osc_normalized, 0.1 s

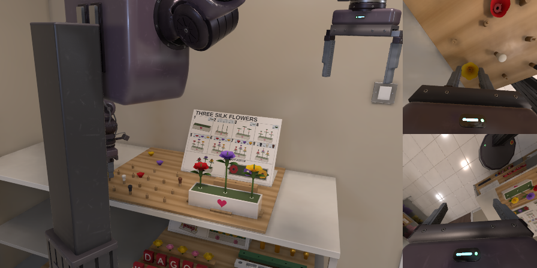R 290 -438 556, 0 0 -100, 0 100 0, 110. L 229 485 48, 0 0 -100, -13 -99 0, 39. Base. Camera -395 -692 622, 68 68 -29, 71 -70 3

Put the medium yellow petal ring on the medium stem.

[0.000, 0.000, 0.000, 0.000, 0.000, 0.000, -1.00, 0.000, 0.000, 0.013, 0.000, 0.000, 0.000, 0.30, 0.000, 0.000, 0.000]
